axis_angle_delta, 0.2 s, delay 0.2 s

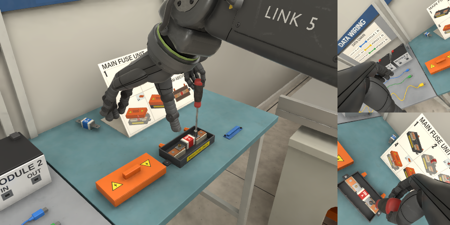R 514 -121 242, -35 5 -94, 93 -13 -35, 22, tips 7 24 103, 18 56 105, 3 60 105, -11 53 102, -23 54 92. L 399 377 425, 0 0 -100, -100 0 0, 81, tips 13 10 103, 18 -89 104, 3 -90 105, -11 -90 102, -24 -88 86. Base. Camera 201 678 648, 40 -76 -51, -89 -46 -1

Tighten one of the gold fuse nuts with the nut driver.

right position: 0.0 -0.2 0.0; rotation: 0.00 0.01 -1.00 29.1; gripper: 0.7; thumb: 1.6 2.2 -0.8; index: 0.0 -1.4 -0.5; middle: 0.0 -1.2 -0.4; ring: 0.0 0.1 0.0; little: 0.0 0.0 0.0
left position: 0.0 0.0 0.0; rotation: 0.61 -0.79 -0.01 0.1
base: 0.0 0.0 0.0
